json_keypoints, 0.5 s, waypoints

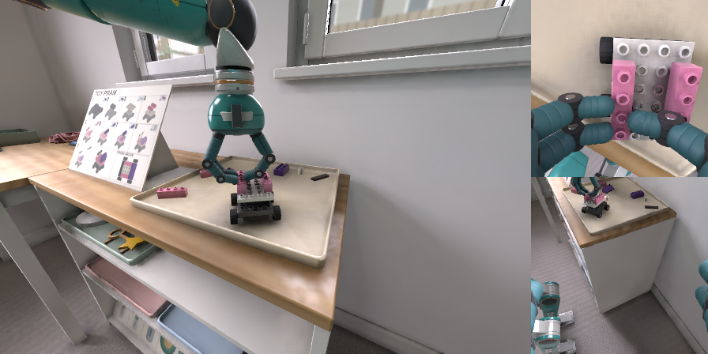R 363 -304 294, 22 82 -52, 97 -23 5, 126, tips 0 -75 146, 12 74 147, -12 74 147. L 382 281 81, 0 0 -100, 73 -68 0, 9, tips 0 15 130, 12 -12 130, -12 -12 131. Base. Head 38 22. Camera 171 57 212, 73 57 -37, 62 -79 0
{"right": {"points": [336.9, -402.5, 356.8, 292.5, -286.7, 290.8, 434.5, -320.6, 297.7], "thumb": [0.0, -74.9, 145.6], "index": [11.5, 73.6, 146.7], "middle": [-11.5, 73.6, 146.7]}, "left": {"points": [381.2, 280.4, 200.8, 392.4, 270.7, 80.8, 371.0, 290.8, 80.8], "thumb": [0.0, 14.7, 130.1], "index": [11.5, -11.8, 130.4], "middle": [-11.5, -11.8, 130.5]}, "base": [0.0, 0.0, 0.000], "head": [0.664, 0.384]}

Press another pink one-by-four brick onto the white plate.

{"right": {"points": [337.4, -402.2, 356.8, 293.0, -286.4, 290.8, 435.0, -320.3, 297.6]}, "left": {"points": [381.5, 280.6, 191.2, 388.7, 274.1, 71.2, 374.1, 287.8, 71.2], "thumb": [0.0, 4.3, 123.6], "index": [11.5, -3.1, 126.5], "middle": [-11.5, -3.1, 126.5]}, "base": [-0.1, 0.1, 0.000]}
